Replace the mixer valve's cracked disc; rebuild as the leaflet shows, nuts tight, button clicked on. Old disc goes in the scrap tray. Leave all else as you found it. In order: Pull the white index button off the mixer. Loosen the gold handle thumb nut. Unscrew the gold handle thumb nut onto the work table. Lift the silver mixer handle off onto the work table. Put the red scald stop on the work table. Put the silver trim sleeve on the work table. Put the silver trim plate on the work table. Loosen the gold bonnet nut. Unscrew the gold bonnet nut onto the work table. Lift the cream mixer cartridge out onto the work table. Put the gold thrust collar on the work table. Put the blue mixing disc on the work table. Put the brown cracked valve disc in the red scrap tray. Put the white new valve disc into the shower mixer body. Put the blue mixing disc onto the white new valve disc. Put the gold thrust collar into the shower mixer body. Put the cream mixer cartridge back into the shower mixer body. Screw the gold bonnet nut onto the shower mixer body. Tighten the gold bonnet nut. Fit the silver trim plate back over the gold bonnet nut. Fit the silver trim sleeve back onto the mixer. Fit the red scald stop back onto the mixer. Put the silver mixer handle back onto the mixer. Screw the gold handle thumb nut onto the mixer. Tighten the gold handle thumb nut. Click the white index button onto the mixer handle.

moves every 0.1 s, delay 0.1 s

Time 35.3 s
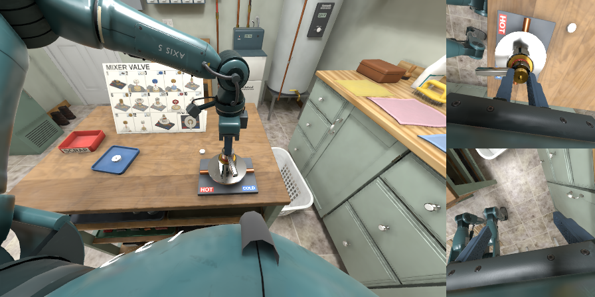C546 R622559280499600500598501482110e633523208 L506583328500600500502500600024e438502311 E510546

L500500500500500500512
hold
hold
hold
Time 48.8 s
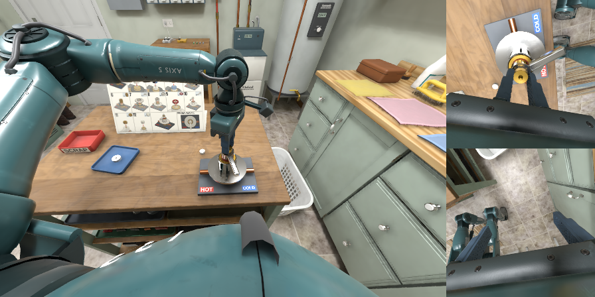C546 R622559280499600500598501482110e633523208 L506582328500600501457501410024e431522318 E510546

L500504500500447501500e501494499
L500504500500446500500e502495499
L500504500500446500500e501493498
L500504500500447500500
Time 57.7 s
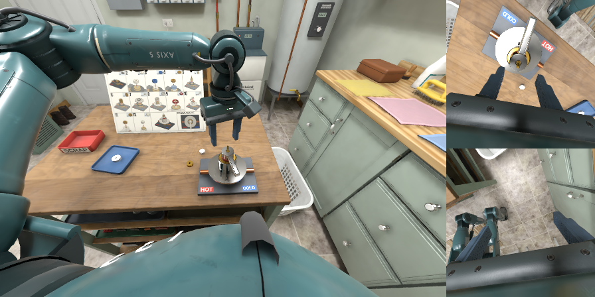C546 R622559280499600500598501482110e633523208 L504575329500600500406500465055e430519317 E510546

hold
hold
hold
L500511500500499500500
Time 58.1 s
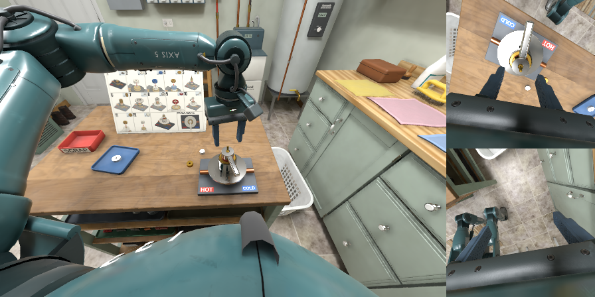C546 R622559280499600500598501482110e633523208 L506575328500600500404500473055e432518317 E510546

L500522500
L500527499499499500500
L500525499499498500500
L500517500
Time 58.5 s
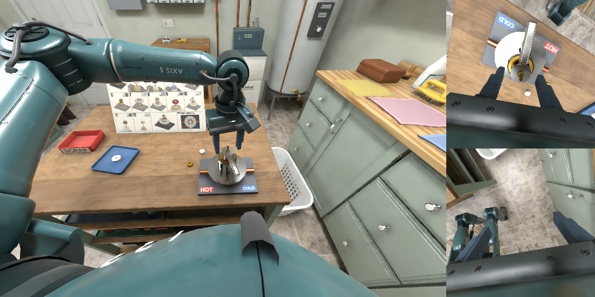C546 R622559280499600500598501482110e633523208 L506585328500600499404500472055e432522318 E510546

L500509500
hold
hold
L500500500501500500460
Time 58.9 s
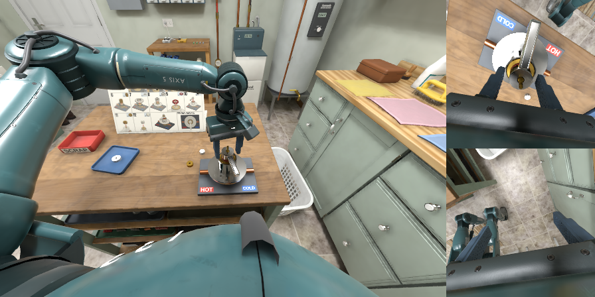C546 R622559280499600500598501482110e633523208 L506588328500600499404500471055e432524319 E510546

L500500500501500500460
L500500500500500500460
L500500500500500500460
L500500500500500500490
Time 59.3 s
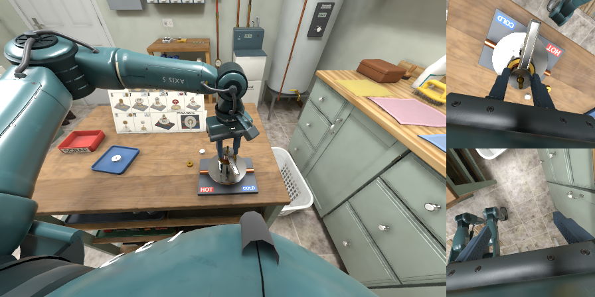C546 R622559280499600500598501482110e633523208 L506588328500600500404500471037e432524319 E510546

L500500500500500500490
L500500500500500500490
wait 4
L500489500
L500478500
L500471501
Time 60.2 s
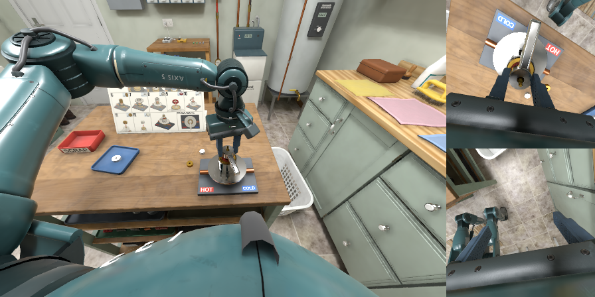C546 R622559280499600500598501482110e633523208 L506587328500600500404500471037e432524318 E510546

L497471501
L484478501500502500500e484489493
L468490501500505500500e469494490
L459507501500506500500
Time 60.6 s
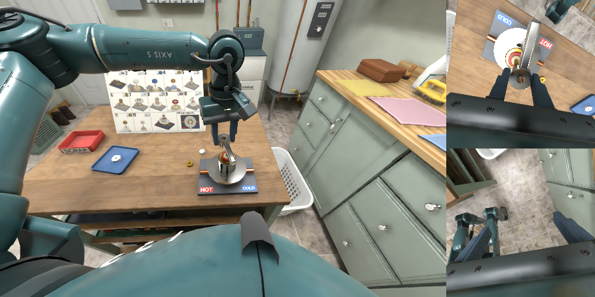C546 R622559280499600500598501482110e633523208 L501575328500600501404500473037e429518316 E510546

L456522501500505500500
L457531500500505500500
L459534500500505500500
L462536501500505500500
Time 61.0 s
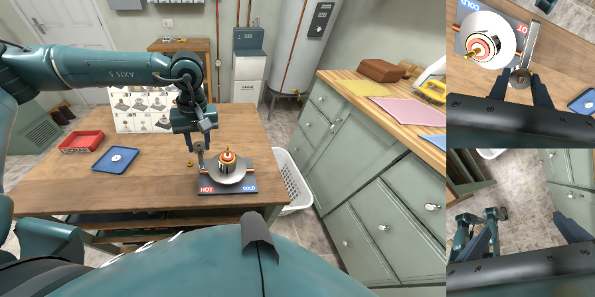C546 R622559280499600500598501482110e633523208 L482585329500600501402501481037e411524311 E510546

L464538501500505501500
L466540500500506500500
L469541500500506500500e478517485
L477540500500505500500e486514490
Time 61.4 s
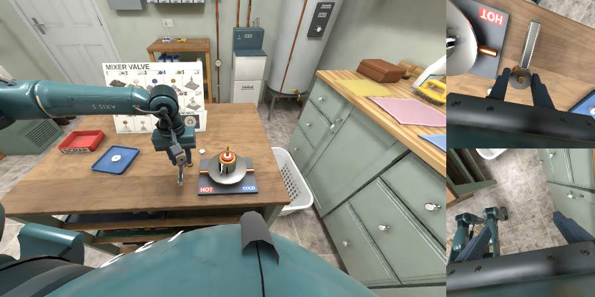C546 R622559280499600500598501482110e633523208 L467602329500600501401500490037e398533305 E510546

L485535501501504500500e494512495
L493524500501503500500
L498512500
L500507500
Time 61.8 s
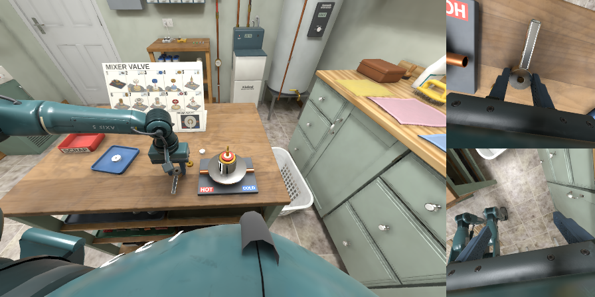C546 R622559280499600500598501482110e633523208 L461615329500600502400500495037e394538302 E510546

L500507500
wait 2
L500502500
L500503500
hold
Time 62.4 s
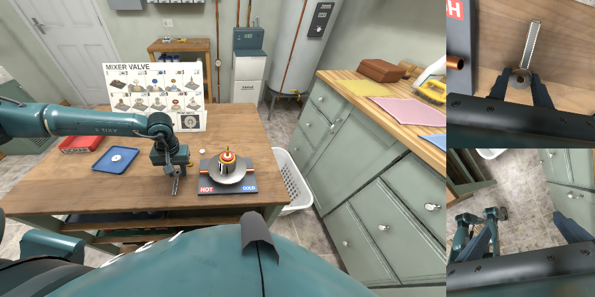C546 R622559280499600500598501482110e633523208 L461617330500600502400500495037e395539302 E510546

hold
L500502499
L500501499500500500518
hold
L500500500
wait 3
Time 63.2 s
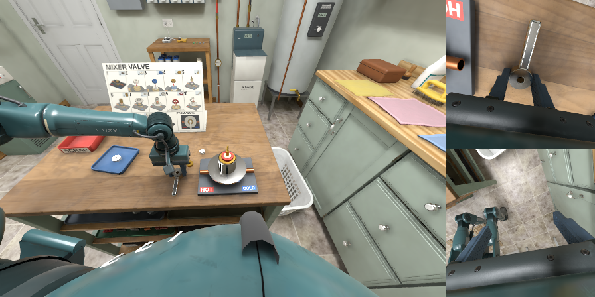C546 R622559280499600500598501482110e633523208 L461617329500600502400500495041e395539302 E510546

hold
hold
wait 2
L500490500
L501479500
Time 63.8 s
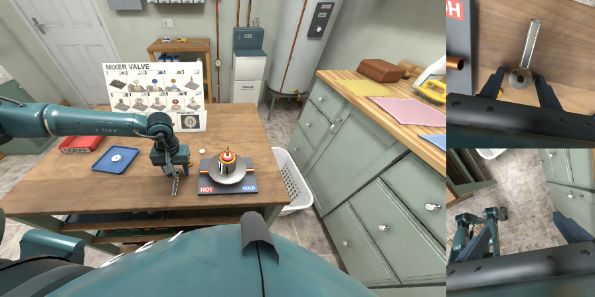C546 R622559280499600500598501482110e633523208 L461617329500600502400500495055e395539302 E510546

L504465500500497500500
L509454500499494500500
L518451500499493500500
L526452500500493501500e518475512
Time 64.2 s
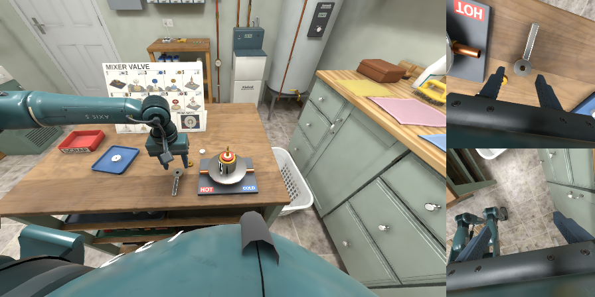C546 R622559280499600500598501482110e633523208 L463603329500600502400501491055e394534301 E510546

L533456499500493501500
L538460499499493500500
L543467499499492500500
L547473499499492500500
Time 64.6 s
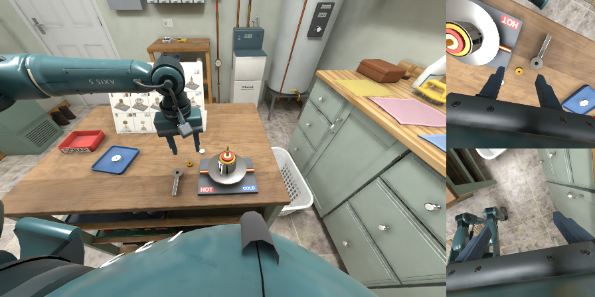C546 R622559280499600500598501482110e633523208 L477583329500600501402500480055e405525308 E510546

L551481499499493500500
L551490499500493500500e547487514
L541498499500493499500
L528502499500494499500
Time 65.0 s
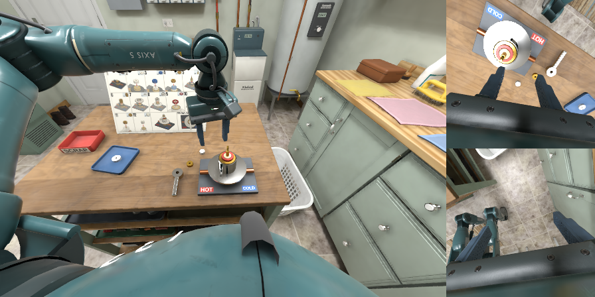C546 R622559280499600500598501482110e633523208 L498575328499600500405499469055e425518315 E510546

L514503500500496499500
hold
hold
hold
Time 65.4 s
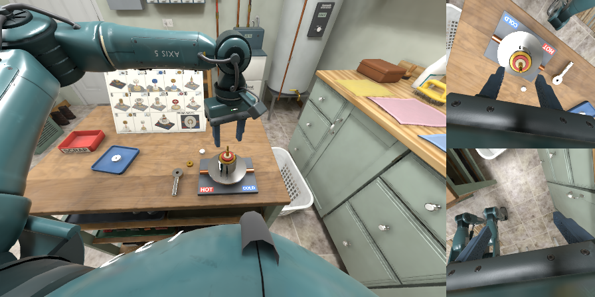C546 R622559280499600500598501482110e633523208 L506575328500600500407500463055e432518317 E510546

hold
L500514500
L500527500
L500533500
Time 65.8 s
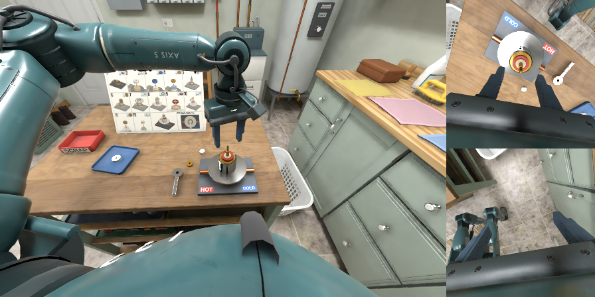C546 R622559280499600500598501482110e633523208 L506578328500600500407500463055e432519317 E510546

L500531500
L500521500
L500510500
L500503500
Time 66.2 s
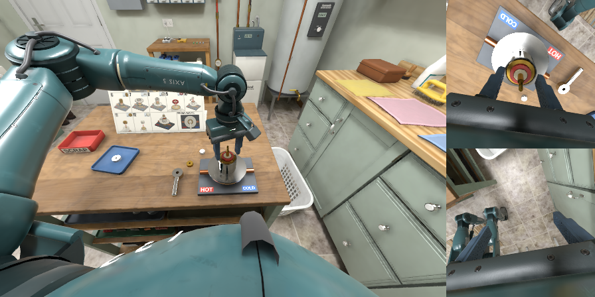C546 R622559280499600500598501482110e633523208 L506590328500600500407500463055e432525319 E510546

hold
hold
L500500500500500501460
L500500500500500501460
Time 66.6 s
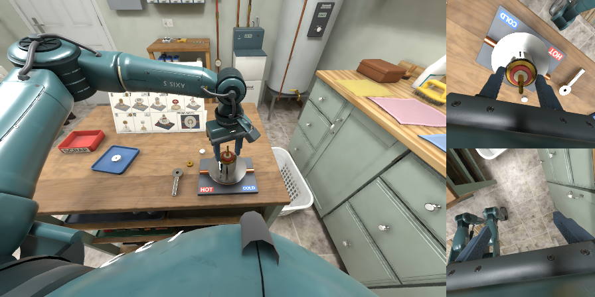C546 R622559280499600500598501482110e633523208 L506591328500600500407500463055e432525319 E510546

L500500500500500500460
L500500500500500499460
L500500500500501500465
hold
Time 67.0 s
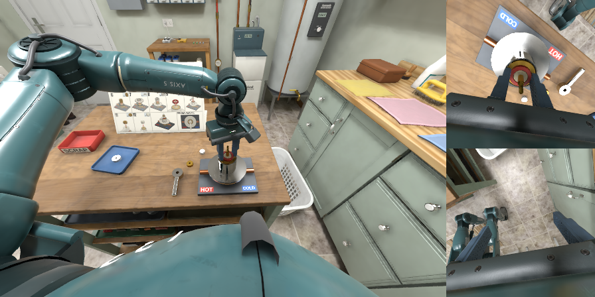C546 R622559280499600500598501482110e633523208 L506591328500600500407500463034e432525319 E510546

L500500500500500500500
hold
hold
L501487500
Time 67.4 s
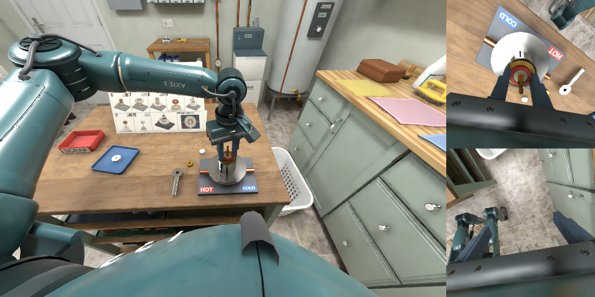C546 R622559280499600500598501482110e633523208 L506591328500600500407500464034e432525319 E510546

L501474500
L500467500e499481495
L500467503
L504478519500502500500
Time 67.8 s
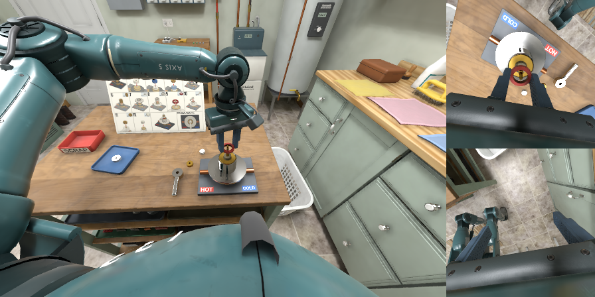C546 R622559280499600500598501482110e633523208 L506580328500600500407500463034e432521318 E510546

L507495535500504500500
L508515542500504500500
L508530542500504500500
L507540537501504500500
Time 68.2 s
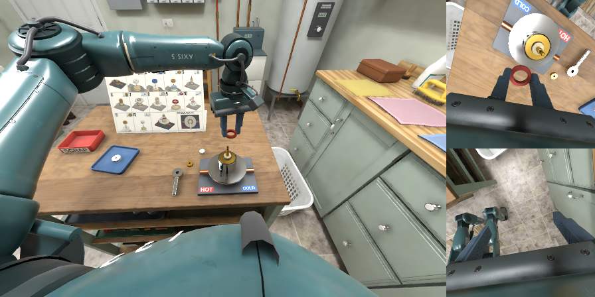C546 R622559280499600500598501482110e633523208 L509580342500600499405500468034e437521319 E510546

L506545532501504500500
L505549526501504500500
L504552520501505500500
L503551513501505499500
